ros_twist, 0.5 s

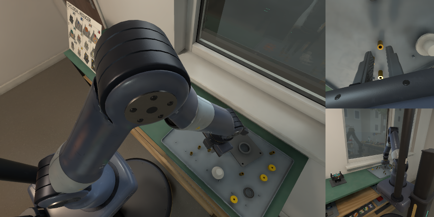R 460 -208 61, 0 0 -100, -33 -94 0, 24. Base. Camera 219 -229 691, 32 40 -86, 70 -71 -7

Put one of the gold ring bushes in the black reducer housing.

twist: {linear: {x: 0.002, y: -0.003, z: -0.051}, angular: {x: 0.00, y: 0.00, z: 0.00}}
gripper: {position: 0.024}
cmd_vel: {linear: {x: 0.000, y: 0.000}, angular: {z: 0.000}}
